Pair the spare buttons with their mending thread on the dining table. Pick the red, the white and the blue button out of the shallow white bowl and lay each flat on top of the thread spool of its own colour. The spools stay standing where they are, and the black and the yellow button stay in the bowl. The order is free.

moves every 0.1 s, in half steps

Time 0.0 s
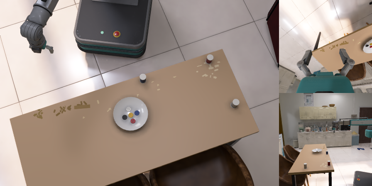C572 R397907431500600499599500488070e406858455

hold
R502500499501500498500
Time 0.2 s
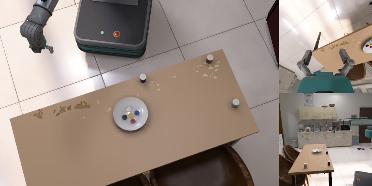C572 R397907431500600500599500488070e406858455

R507500496501502496500
R515500492503506490500
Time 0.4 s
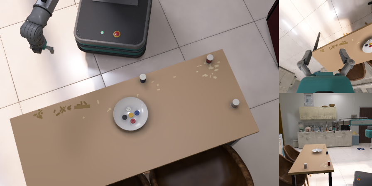C572 R398907431502600500599498487070e406858454

R522498488502510486497
R532496482504514480500
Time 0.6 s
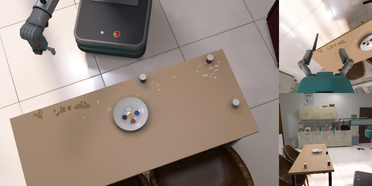C572 R401907429508600501598492482067e405858453

R544494477505516476494
R550492473506518473500
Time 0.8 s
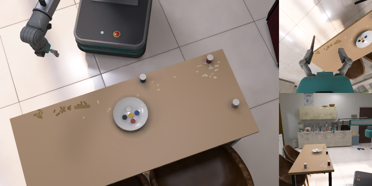C572 R406906427517598502596484476062e406858450

R554488472506520471490
R556486471508522471500
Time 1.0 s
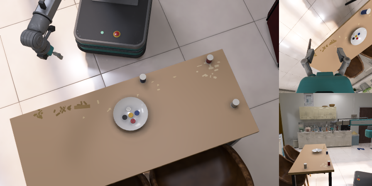C572 R410905424526597503592476470059e406858446

R559484469510522472488
R561482468510522472500
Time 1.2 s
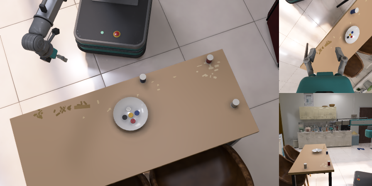C572 R417904421536593504587469461052e407858443

R562480466512522472488
R564478466514522475500
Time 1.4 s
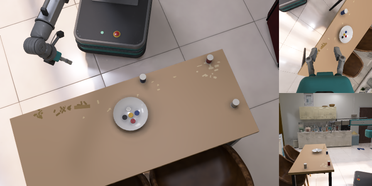C572 R426901416548588505578461450042e409858439

R567476463515522475490
R571476462517522476500
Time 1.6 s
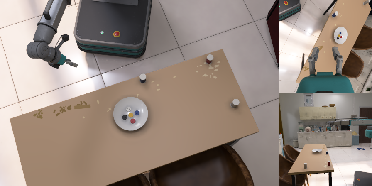C572 R433899413556583506569458442035e412858435

R574476461517524478497
R578476460519524478500
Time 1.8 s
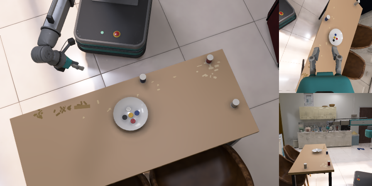C572 R442896408563578506560457433034e415858430

R579476458522524481500
R582478455523524484500
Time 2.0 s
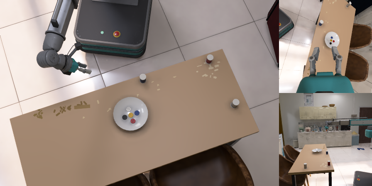C572 R448894405567574507554459426034e420858426

R586480454523524486500
R591482453524524488500
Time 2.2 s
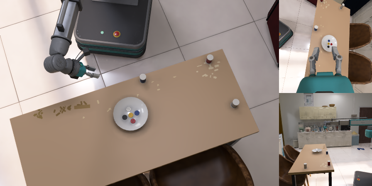C572 R460892399572569507542465417034e427858421

R591486451526524491500
R592490449526524495500
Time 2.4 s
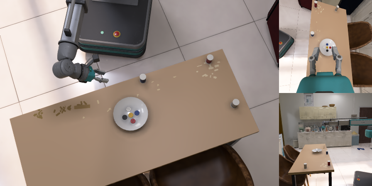C572 R470891393575566507534472410034e434858416

R593494452528524498500
R593496452527522501500
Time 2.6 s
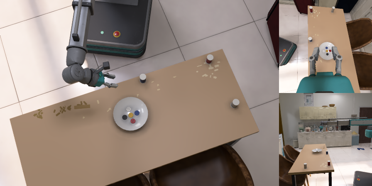C572 R478890390575565508527480406034e443858411

R589498453525522501500
R577500458520520502500
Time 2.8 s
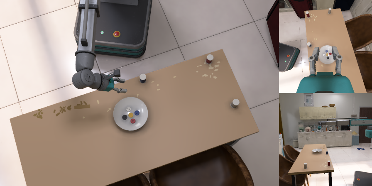C572 R490890383575565508518491402034e451858405

R563500468518516501500
R546498478512512501500
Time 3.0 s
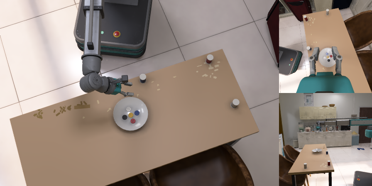C572 R497890380575565508513497401034e458858402

R529498486508508500500
R513498491
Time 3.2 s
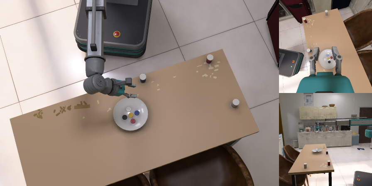C572 R499890379575565508510500401034e461858400

hold
R500500500
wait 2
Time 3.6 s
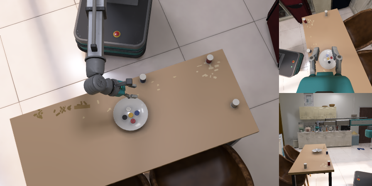C572 R499890379575565508510500401034e461858400

R500502500
R500508500
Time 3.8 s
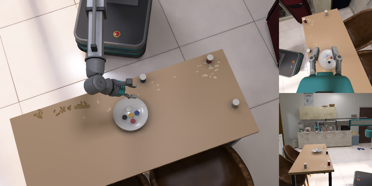C572 R499890379575565508510500401034e461858400

R500516500e500516500
R500524500e500524500
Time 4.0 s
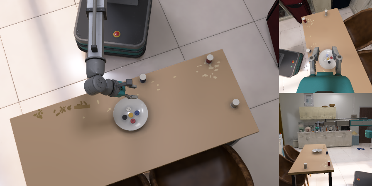C572 R499893379575565508510500401034e461860400

R500532500e500532500
R499538502e500538500
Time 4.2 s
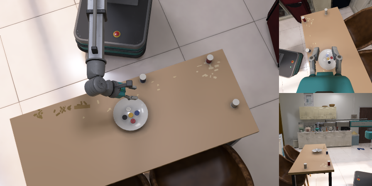C572 R499896379575565508510500401034e461863400

R500546500e502542501
R500554500e504544501
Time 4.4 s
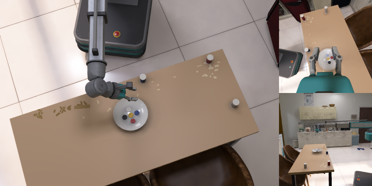C572 R499901379575566508510500401034e461868400

R500558500e504544501
R500554500e502544501
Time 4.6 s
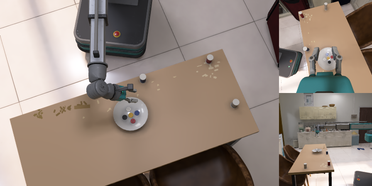C572 R499907379574567507510500401034e462873400

R500550500e500544500
R500552500e500544500
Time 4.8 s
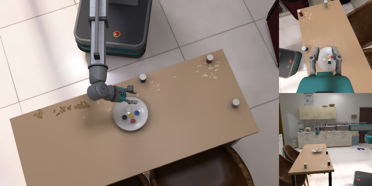C572 R499911379574567507510500401034e462878400

R499552502e500544500
R499550502e500544500
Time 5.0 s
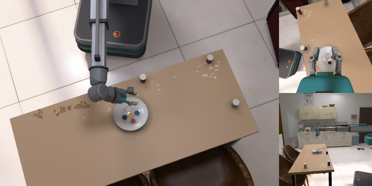C572 R499917379574567507510500401034e462883400

R500550500e500544500
R500550500e500544500
